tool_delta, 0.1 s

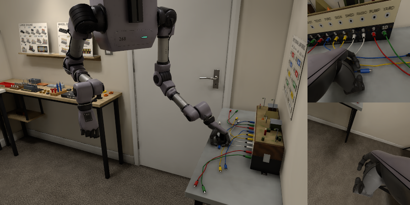R -320 509 939, -31 87 37, 51 48 -71, 10, tips 15 29 108, 22 64 110, 5 43 74, -11 40 66, -27 38 59. L 335 649 1015, -11 91 -40, -99 -10 6, 10, tips 15 -29 108, 22 -64 109, 5 -44 74, -11 -40 66, -27 -38 59. Base. Camera 646, -1 35 94, 100 3 0

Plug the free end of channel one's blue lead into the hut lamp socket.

R500500500500500500501t500500500i500500500m500500500r500500500l500500500 L498501502500500500501t499500500i500499501m500500500r500500500l500500500 B500500500
